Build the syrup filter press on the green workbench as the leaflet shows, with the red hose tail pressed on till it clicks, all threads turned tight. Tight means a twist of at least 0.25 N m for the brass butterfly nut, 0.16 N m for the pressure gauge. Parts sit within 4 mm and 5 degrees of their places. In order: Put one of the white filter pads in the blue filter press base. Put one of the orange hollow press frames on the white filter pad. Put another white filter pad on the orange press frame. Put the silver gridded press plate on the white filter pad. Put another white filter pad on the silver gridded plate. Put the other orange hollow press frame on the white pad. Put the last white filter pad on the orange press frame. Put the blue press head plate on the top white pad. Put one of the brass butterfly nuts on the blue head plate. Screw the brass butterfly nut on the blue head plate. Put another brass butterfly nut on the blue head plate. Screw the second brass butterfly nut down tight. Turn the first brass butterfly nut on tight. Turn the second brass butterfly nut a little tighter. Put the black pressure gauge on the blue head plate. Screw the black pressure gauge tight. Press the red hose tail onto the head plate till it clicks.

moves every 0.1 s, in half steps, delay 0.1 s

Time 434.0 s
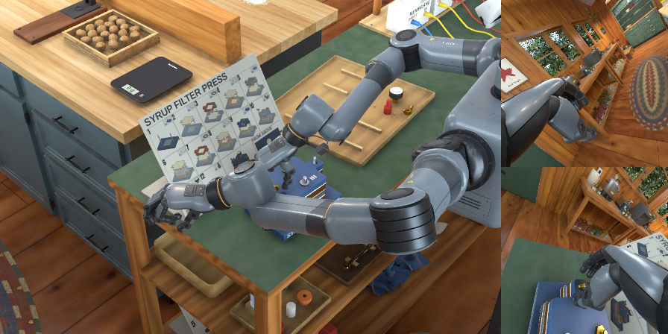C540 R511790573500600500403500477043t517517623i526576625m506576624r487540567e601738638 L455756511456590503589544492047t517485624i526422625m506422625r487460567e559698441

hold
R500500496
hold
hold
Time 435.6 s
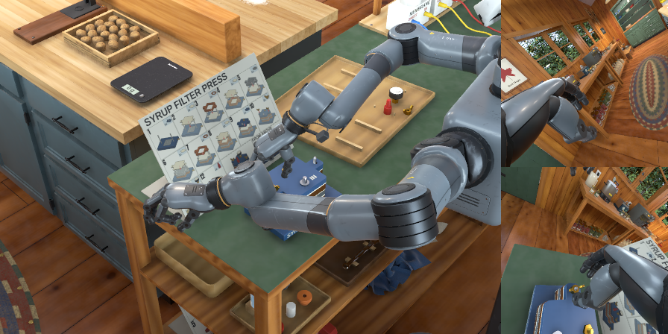C540 R511781573500600500403500477043t517517623i526576625m506576624r487540567e600733638 L456756511456590503589544492047t517485624i526422625m506422625r487460567e560697441

hold
R499502493
hold
hold
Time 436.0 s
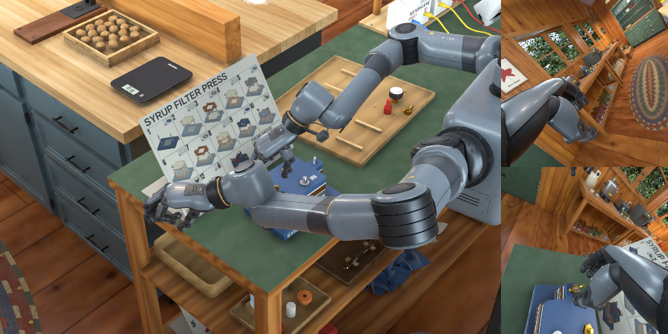C540 R511782573500600500403500477043t517517623i526576625m506576624r487540567e600733638 L456756511456590503589544492047t517485624i526422625m506422625r487460567e560697441

hold
Rt499500500i500502500
Rt499493501i501509501m500491497
Rt500483501i502519501m500476480
Rt500475499i502525499m500469460
Rt500477497i502520497m500478460
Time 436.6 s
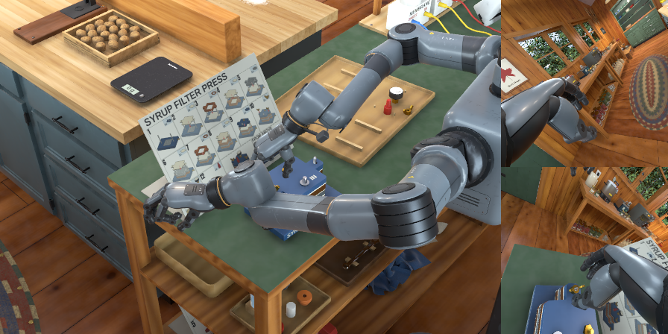C540 R511782573500600500403500477051t517506625i527590626m506559613r487540567e600733638 L456756511456590503589544492047t517485624i526422625m506422625r487460567e560697441

Rt500485497m500493475
Rm500498490
Ri500502500m500499494
Rm500499495
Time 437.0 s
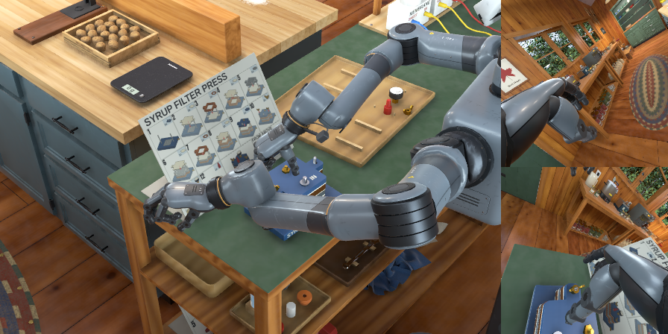C540 R511782573500600500403500477070t517488622i529605623m506544579r487540567e600733638 L456756511456590503589544492047t517485624i526422625m506422625r487460567e560697441

hold
hold
hold
R509500509502504505500t500509502i500498501e533498535
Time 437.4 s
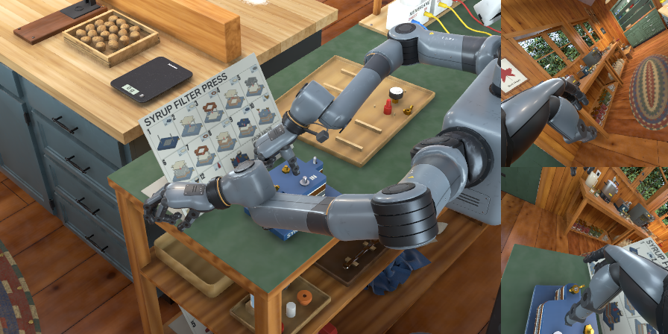C540 R511781573500600500403500478071t517487622i529606624m506544575r487540567e600733638 L456756511456590503589544492047t517485624i526422625m506422625r487460567e560697441

R519496527500508512500t500515502i499492501e551506549
R531494547499514518500t500518501i499488501e574516564
R543494563498518524500t500513500i499489500e594524570
R551496574499522527500t500512500i499493499e612528571
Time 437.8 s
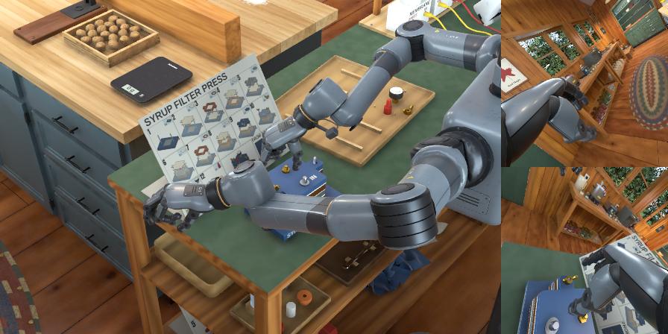C540 R516780584486599500402486487047t517505623i528593626m506544575r487540567e611737647 L455756511456590503589544492047t517485624i526422625m506422625r487460567e560697441

R555496578501524528500t500513500i499493499e621528562
R557498582502524526500t500516500i499489500e630526554
R559502583503524524500t500514500i499489500e634522542
R560506586504524523500i499488500e636516532
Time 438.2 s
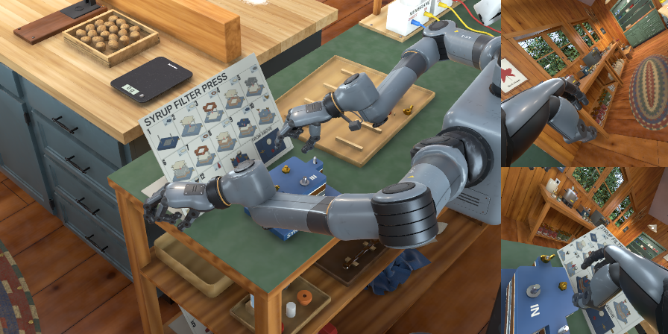C540 R528778603466594504406466505025t517521623i527582625m506544575r487540567e634743657 L455756511456590503589544492047t517485624i526422625m506422625r487460567e560697441

R562510587504524521500t500506500i499488500e633502524
R564512583505524516500t500506500i499488500
R563512581503522511500t500501500i499488500
R566516580503522506500t500502500i500494500
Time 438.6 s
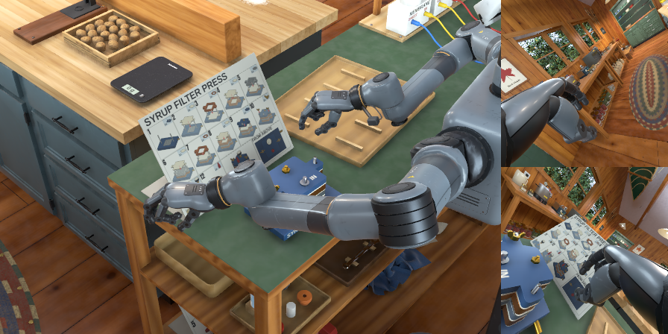C540 R541780623456589513413454520011t517528624i525568625m506544575r487540567e657744660 L456756511456590503589544492047t517485624i526422625m506422625r487460567e560697441

R566516580505524503500t500499500 L498504495
R566518578504524500500t501510498i499491497m500500498r500501499e592446494
R568520575501522498500t500501500i500498500m500501500r500501500
R569520573500522496500t500505499i499494499m500500499
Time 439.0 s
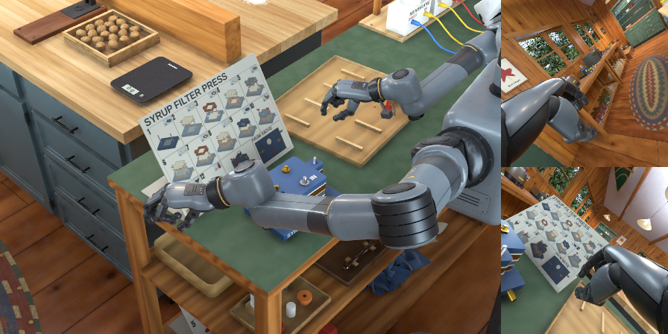C540 R559784644459588522419453536004t517532623i525561624m506544574r487541566e676736659 L455756511456590503589544492047t517485624i526422625m506422625r487460567e560697441

R570520571498522492500t501511497i499488496m500500498r500500498
R572522568496522491500t499498501i500502501m500500501r500499501
R575522567495522488500m500500501
R576524565493522484500t499492502i501510503
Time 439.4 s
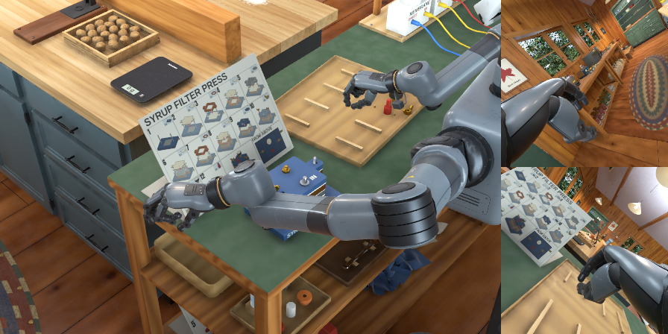C540 R575788660470592525423461550004t516531624i525561625m506544575r487540567e689722655 L456756511456590503589544492047t517485624i526422625m506422625r487460567e560697441

R577526563488522484500
R577528563485522485500
R578530562484522484500
R581534561482522483500
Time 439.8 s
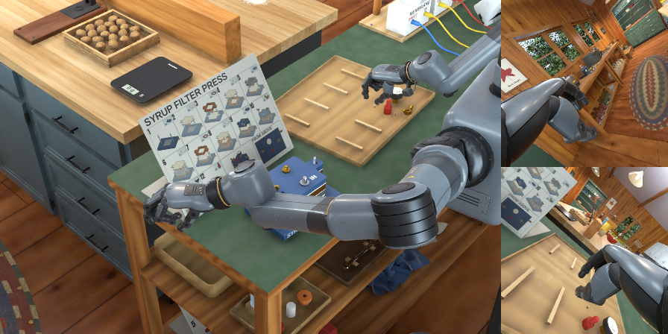C540 R591794673483597519428475565007t517530624i525563625m506544575r487540567e694707649 L456756511456590503589544492047t517485624i526422625m506422625r487460567e560697441

R580534558480522482500
R577534554479520484500
R571532549481518485500
R554524535486514488500
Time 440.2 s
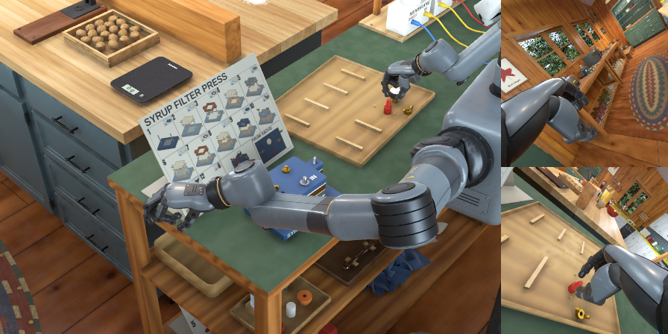C540 R608802686496600505437494577007t517530624i525563625m506544575r487540567e696699645 L456756511456590503589544492047t517485624i526422625m506422625r487460567e560697441

R535516519490510492500
R519508506
hold
hold
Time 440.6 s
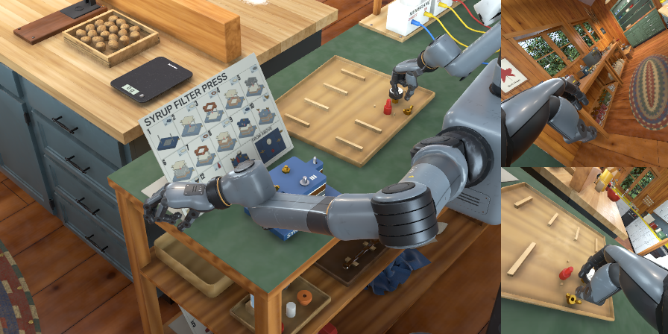C540 R612804689500600500440500580007t517530624i525563625m506544575r487540567e696698645 L455756511456590503589544492047t517485624i526422625m506422625r487460567e560697441

hold
R503504495500506500500t500503500i499496500
R506508494500512500500t501508498i499492497r500501499
R508512490500516500500t500502500i500497500
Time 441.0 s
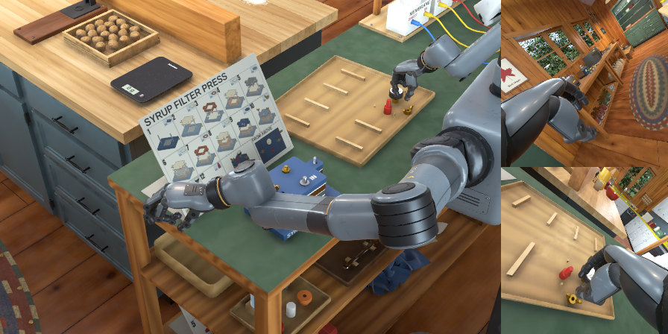C540 R613805689499600500445500584000t517534623i525558624m506544575r487540567e696699645 L455756511456590503589544492047t517485624i526422625m506422625r487460567e560697441

R509514489501520498500t501508498i500492497m500500499
R508514490501522498500t502514495i499486494m500500497r500500497
R508514490500522500500t500501500i500499500m500500501r500500501
R508514490500522500500t499494502i500507503m500500501
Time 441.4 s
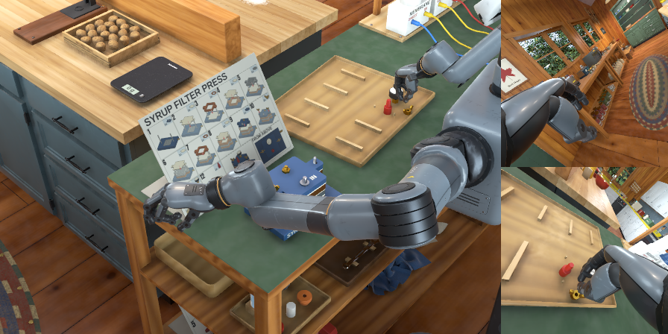C540 R614808687500600500460500592000t517539622i524553623m506544574r487540566e695702647 L455756511456590503589544492047t517485624i526422625m506422625r487460567e560697441

R508516490500520500500m500500502
R507520492501518498500
R507526492501514498500
R504528493500508500500i500501500
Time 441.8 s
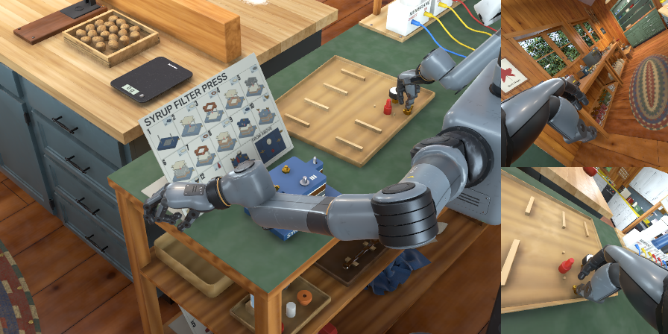C540 R615812686500600500471500596002t517533624i525559625m506544575r487541567e695708649 L455756511456590503589544492047t517485624i526422625m506422625r487460567e560697441

R503526495
R502516497
hold
hold
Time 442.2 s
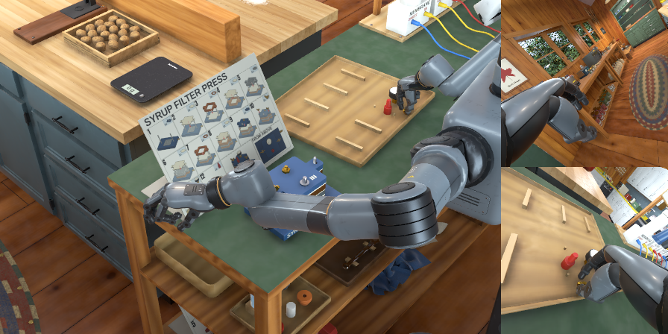C540 R615815687500600500472500596002t517533624i525560625m506544575r487541567e695711650 L456756511456590503589544492047t517485624i526422625m506422625r487460567e560697441

hold
hold
R502500497
hold
R502500497
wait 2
Rt500505500i499495500
hold
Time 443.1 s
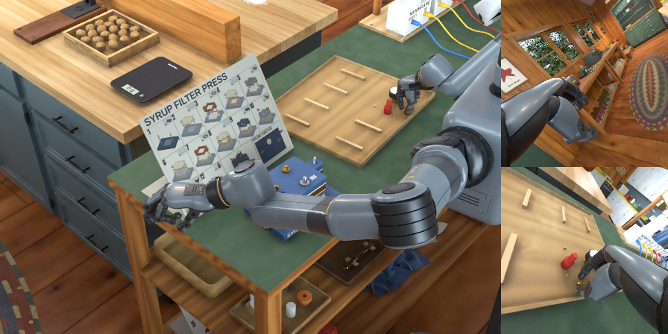C540 R615815687500600500472500596002t517533624i525560625m506544575r487541567e695711650 L455756511456590503589544492047t517485624i526422625m506422625r487460567e560697441

Rt500505500i499495500
Rt500505500i499494500
Rt501502499i500497499
Rt501505498i500494497m500500499r500500499
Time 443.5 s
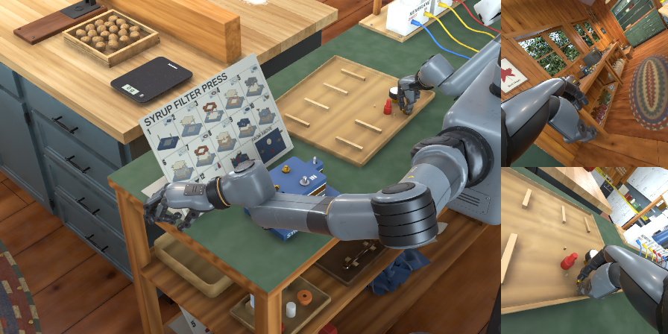C540 R615815687500600500472500596000t516538624i524555626m506544575r487541567e695711650 L456756511456590503589544492047t517485624i526422625m506422625r487460567e560697441

Rt501509497i499490495m500500497r500500497
Rt502511496
Rt502512497i499490496m500500497r500500497
R501492494m500500497r500500497
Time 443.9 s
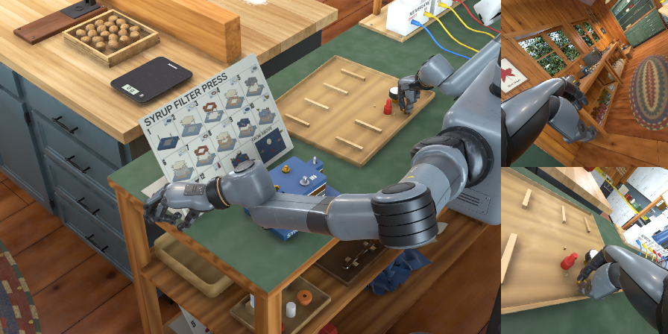C540 R615815687500600500472500596000t515539623i524553625m506544572r487541564e695711650 L456756511456590503589544492047t517485624i526422625m506422625r487460567e560697441

R501478494t503510497m500500497r500500497
R488472484i499489495m500500497r500500497
R468474464
R448484450m500500497r500500497
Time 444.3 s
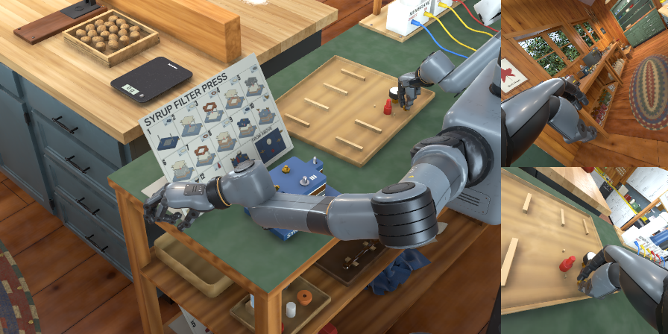C540 R613810685500600500472500596000t515540623i524554625m506544569r487541561e694709650 L456756511456590503589544492047t517485624i526422625m506422625r487460567e560697441

R434496450e475562529
R429504458e462572531
R432512469t504509497i499489496m500500497r500501498e455570528
R450520479e464562519
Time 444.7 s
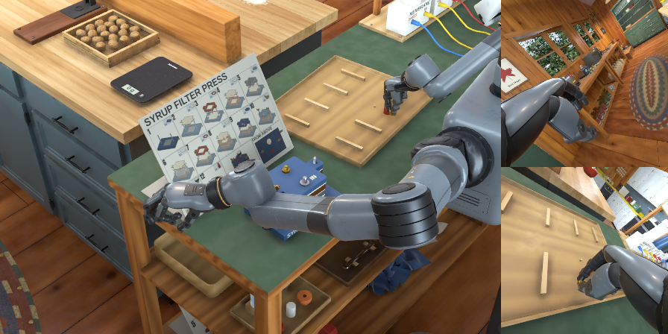C540 R599809675500600500472500596000t515540623i524554625m506544566r487541558e687723656 L455756511456590503589544492047t517485624i526422625m506422625r487460567e560697441

R475524488e479544509
R494522494m500501499r500501499e489522503
R500510496
hold
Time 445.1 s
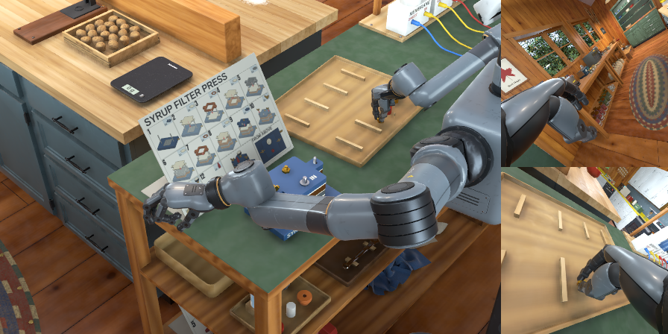C540 R594813674500600500472500596000t515540623i524554625m506544563r487542557e684729657 L455756511456590503589544492047t517485624i526422625m506422625r487460567e560696441

hold
hold
R500502496
R500506496
R500508496
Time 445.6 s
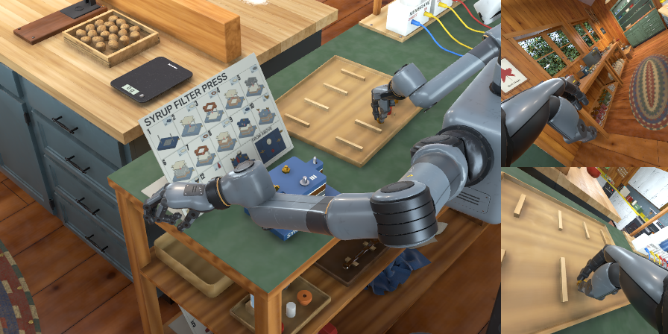C540 R594814674500600500472500596000t515540623i524554625m506545563r486542556e684729657 L455756511456590503589544492047t517485624i526422625m506422625r487460567e560697441

R500508496
R502506497
hold
hold
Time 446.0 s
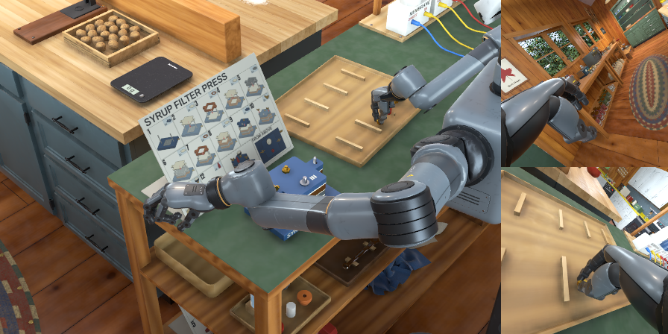C540 R594815674500600500472500596000t515540623i524554625m506545563r486542556e684730657 L455756511456590503589544492047t517485624i526422625m506422625r487460567e560697441

hold
hold
R500502496
hold
R500504496
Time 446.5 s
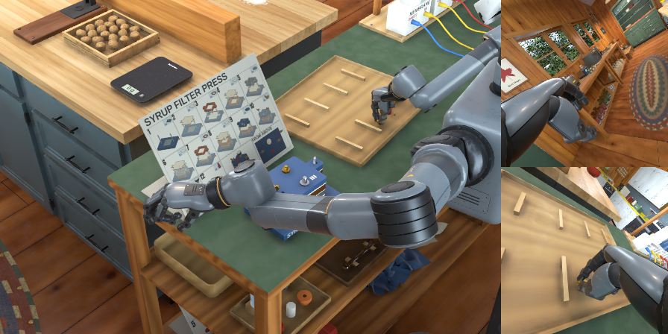C540 R594815674500600500472500596000t515540623i524554625m506545563r486542556e684730657 L455756511456590503589544492047t517485624i526422625m506422625r487460567e560697441

hold
hold
Rt503507498i499492497
Rt501502499i500497499
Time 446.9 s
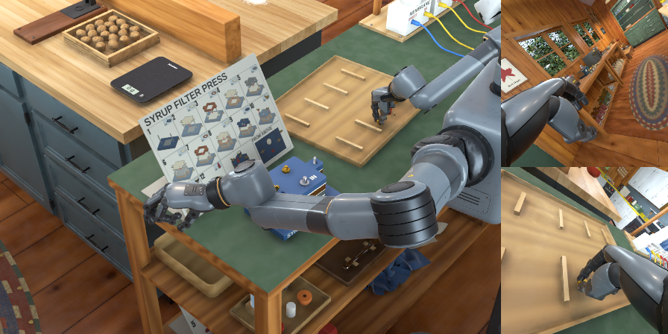C540 R594815674500600500472500596000t515539623i524554625m506545563r486542556e684730657 L456756511456590503589544492047t517485624i526422625m506422625r487460567e560697441

Rt500499500i500501500
Rt500499500i500501500
Rt500498500i500502500
Rt500498500i500502500
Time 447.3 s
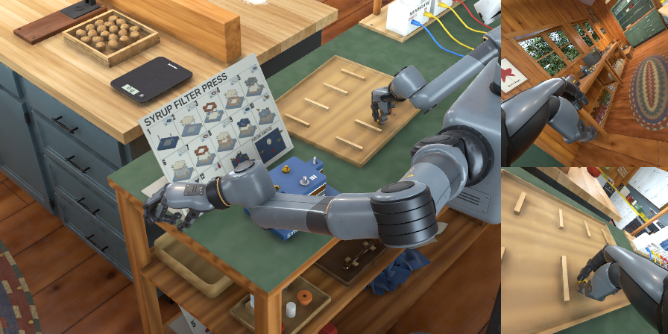C540 R594815674500600500472500596000t515537623i524555625m506545563r486542556e684730657 L456756511456590503589544492047t517485624i526422625m506422625r487460567e560697441

Rt501494500i501506500m500500502r500499502
Rt501490500i501510500m500499506r500499505
Rt501492500m500498507r500499505
Rt501495500m500499507r500499506
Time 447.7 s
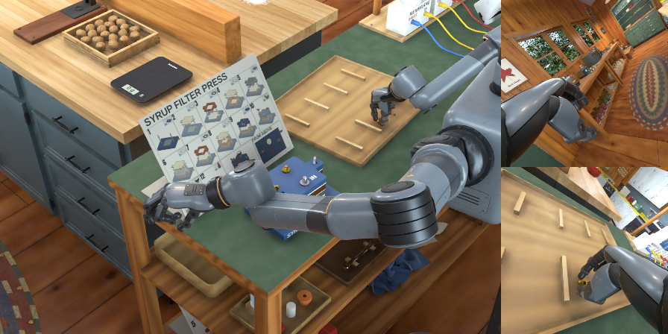C540 R594815674500600500472500596009t516528623i525565625m506543569r487541561e684730657 L455756511456590503589544492047t517485624i526422625m506422625r487460567e560697441

Rm500500506r500499505
Rr500499505
R500498496
R500484496m500500501
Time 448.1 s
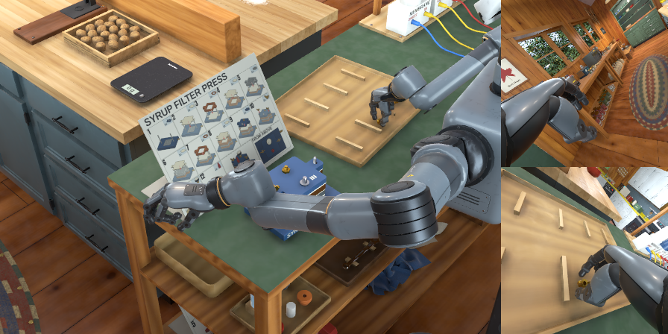C540 R594815674500600500472500596011t517528623i525566625m506544574r487540566e684730657 L455756511456590503589544492047t517485624i526422625m506422625r487460567e560697441

R500472496501496498500
R502478497501486498500
R504488500500478500500
R507494499500474500500
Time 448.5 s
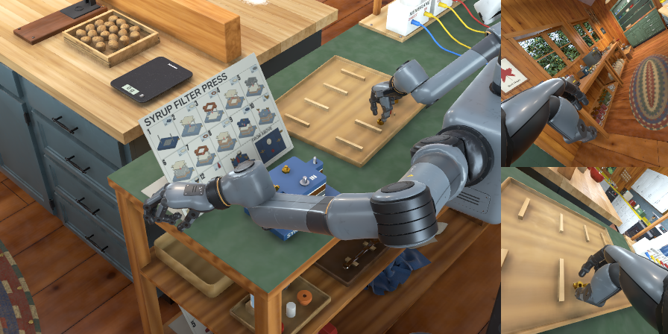C540 R594810674500600500461500592011t517528623i525566625m506544575r487540567e687724656 L455756511456590503589544492047t517485624i526422625m506422625r487460567e560697441

R507496499500472500500
R507498499500472500500
R505496498500474500500
R505498498500480500500
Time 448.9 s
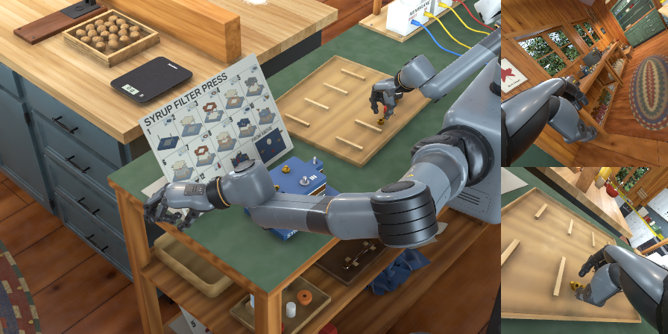C540 R596809675500600500444500583011t517528623i525566625m506544575r487540567e690718654 L456756511456590503589544492047t517485624i526422625m506422625r487460567e560697441

R504500497500486500500
hold
hold
hold
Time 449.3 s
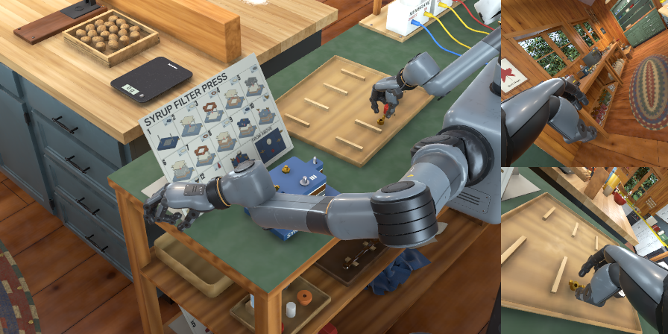C540 R596809675500600500439500580011t517527623i525566625m506543575r487540567e691716653 L455756511456590503589544492047t517485624i526422625m506422625r487460567e560697441

Rt500496501i500506501m500500504
Rt500484502i502519502m500506522
Rt500470501i503529501m500529543
Rt500466498i503533497m500552544
Rt500474496i502523496m500553527
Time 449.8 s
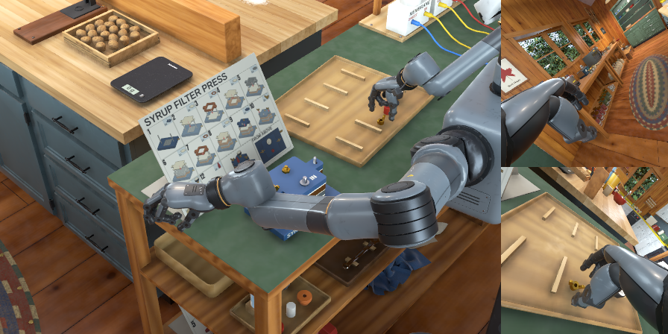C540 R596809675500600500439500580075t517497624i528599626m506579622r487540567e691716653 L456756511456590503589544492047t517485624i526422625m506422625r487460567e560697441

Rm500539508
Rm500519500
hold
hold
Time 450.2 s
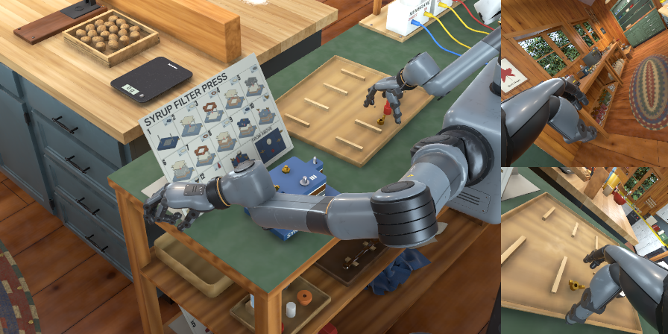C540 R596809675500600500439500580096t516488622i529606623m506607624r487540567e691716653 L455756511456590503589544492047t517485624i526422625m506422625r487460567e560697441

hold
R502502497500498500500t500511502i499493501m500496500
R501502498500496500500t500516502i499487501m500490500
R501502498500496500500t500518502i499485501m500487500
R500502496500496500500t500514500i499488500m500487500
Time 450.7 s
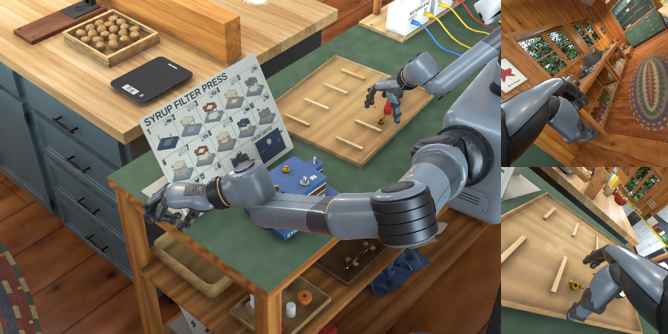C540 R596809675500600500438500578078t516502624i528594625m506598624r487540567e691716653 L455756511456590503589544492047t517485624i526422625m506422625r487460567e560697441

R500502496500496500500t500512500i499488500m500488500
R500504496500496500500t500513500i499488500m500488500
R500504496500494500500t500512500i499488500m500488500
R499504497500494500500t500505500i499489500m500488500
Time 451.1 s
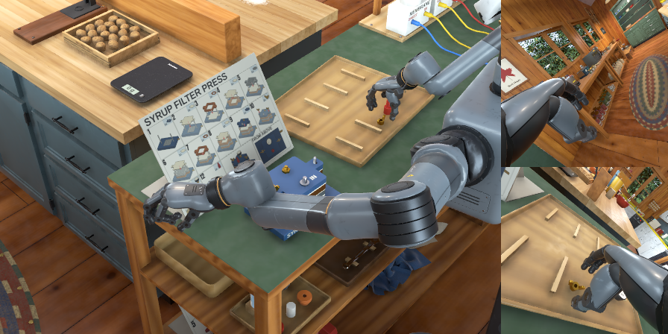C540 R596810675500600500435500576048t516517624i526579625m506583624r487540567e691716653 L455756511456590503589544492047t517485624i526422625m506422625r487460567e560697441

R501502498500494500500t500502500i500495500m500489500
R502502497500494500500t500502500i500496500m500495500
R501504498500494500500m500496500
R499504497500492500500t501500500m500499500
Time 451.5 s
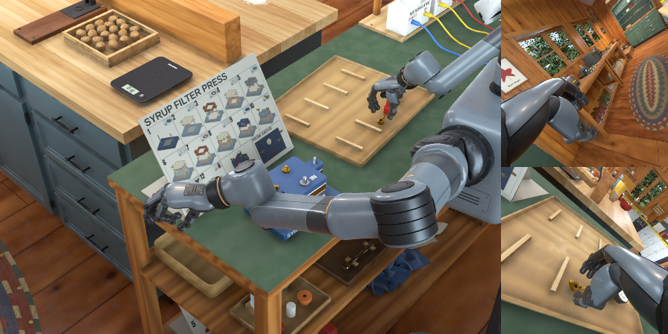C540 R596810676500600500432500573037t517519624i526573625m506574624r487540567e692715653 L455756511456590503589544492047t517485624i526422625m506422625r487460567e560697441

R500504496500492500500t501504499i500497499m500497499r500500499
R500506496500494500500t500501500i500499500m500499500r500501500
R500508496500494500500t500505500i500498500m500498500r500500499
R500510496501494498500t500500501i500502501m500501501r500500501
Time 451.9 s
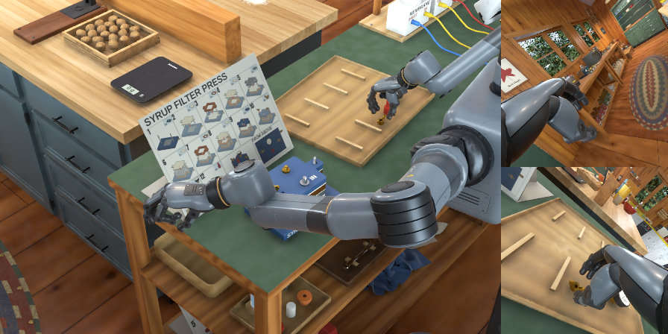C540 R595811676499600500428500569033t517522623i526571624m506571624r487540566e692715653 L455756511456590503589544492047t517485624i526422625m506422625r487460567e560697441

R502510497501496498500
R501508498500496500500t500498500
R502508497500494500500
R500510496
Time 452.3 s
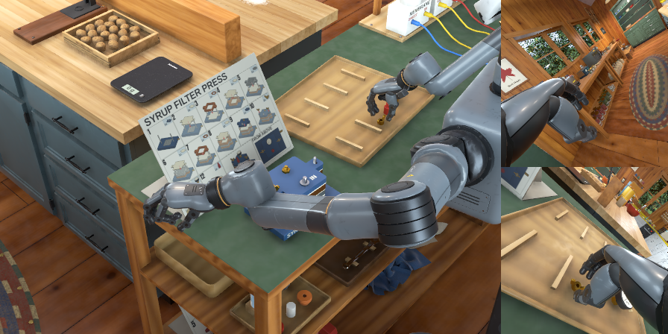C540 R595813676500600500425500566034t517522624i526572625m506572625r487540567e692716653 L455756511456590503589544492047t517485624i526422625m506422625r487460567e560697441

R500510496500498500500
R502512497
R503512495
R503512495
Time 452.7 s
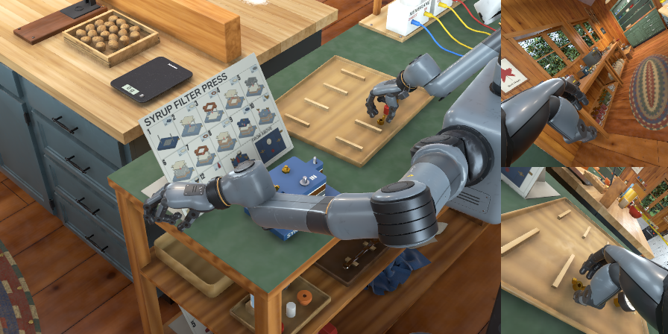C540 R595815676500600500424500565034t517521624i526572625m506572625r487540567e691718654 L455756511456590503589544492047t517485624i526422625m506422625r487460567e560697441

R502510497
R500510496
hold
hold
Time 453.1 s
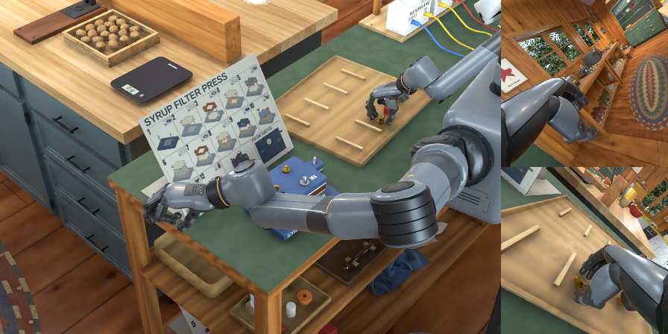C540 R595817676500600500424500565034t517521624i526572625m506572625r487540567e691720654 L455756511456590503589544492047t517485624i526422625m506422625r487460567e560697441

hold
R502504497
R502506497
R503508495
R503508495
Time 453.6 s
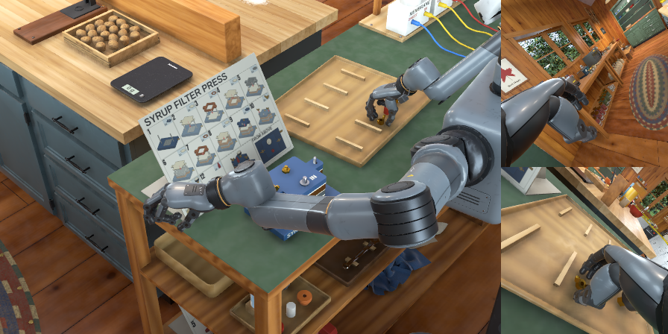C540 R595817676500600500424500565034t517521624i526572625m506572625r487540567e691720654 L456756511456590503589544492047t517485624i526422625m506422625r487460567e560697441

R502500497500500500500 L503504495500500500500
hold
R500500496i500500499
hold
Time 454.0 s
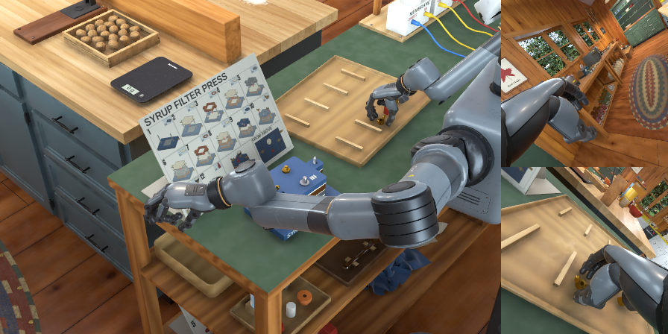C540 R595817676499600500424500565034t517521624i526572624m506572625r487540567e691720654 L456756511456590503589544491047t517485624i526422625m506422625r487460567e560696441

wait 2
Rt500503500i500498501m500497500
Rt500508500i499493501m500491500
Rt500512500i499489500m500487500
Rt500511500i499487500m500488500
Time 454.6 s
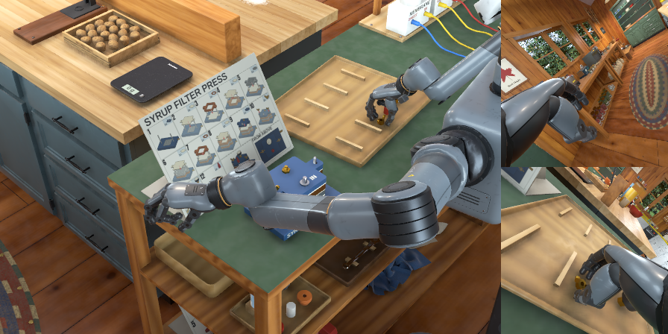C540 R595817676500600500424500565025t517526624i525568625m506567625r487540567e691720654 L456756511456590503589544492047t517485624i526422625m506422625r487460567e560696441

Rt500502499i500497499m500499499r500500499
Rt500505498i500496499m500498498r500500498
R503502495t501511496i500495497m500496497r500500497
Rt501510497i500494498r500500497
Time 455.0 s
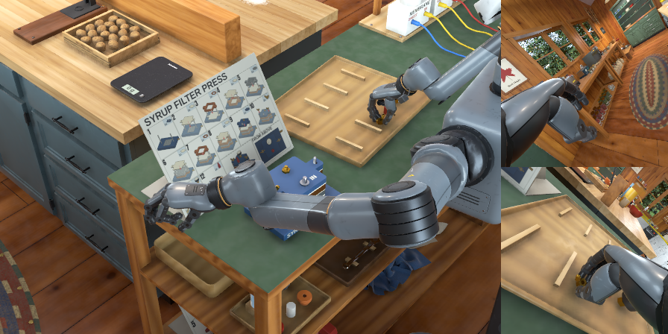C540 R595817676500600500424500565012t517532623i525561624m506560624r487540565e691720654 L456756511456590503589544492047t517485624i526422625m506422625r487460567e560696441

Rt501507499i500496499m500497499r500500497
Rr500500497
Rr500500497
Rt501508498i500494499m500496499r500500497
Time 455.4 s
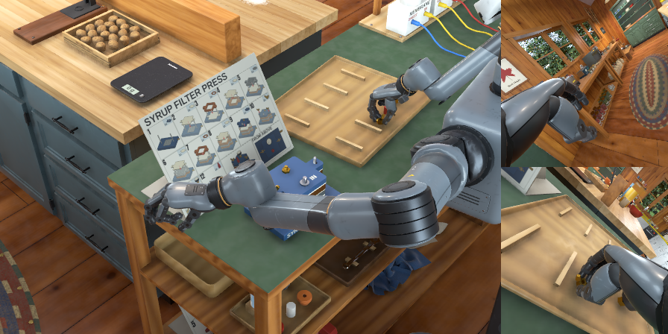C540 R595817676500600500424500565011t517533623i525562625m506560624r487540562e691720654 L456756511456590503589544492047t517485624i526422625m506422625r487460567e560696441

Rt501509498r500500497
Rr500498499
Rr500498499
Rt502509497
